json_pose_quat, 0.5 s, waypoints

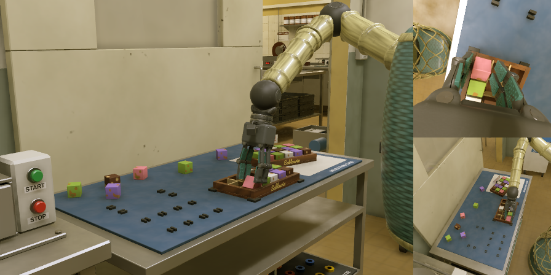R 546 12 70, 5 26 -96, 99 -17 0, 48. Camera -27 1115 427, 54 -82 -19, -84 -55 -2
{"arm": {"position": [0.546, 0.012, 0.070], "rotation": [0.086, -0.757, -0.640, -0.103], "gripper": 0.048}}

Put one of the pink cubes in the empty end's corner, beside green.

{"arm": {"position": [0.545, 0.006, 0.070], "rotation": [0.163, -0.738, -0.625, -0.194]}}
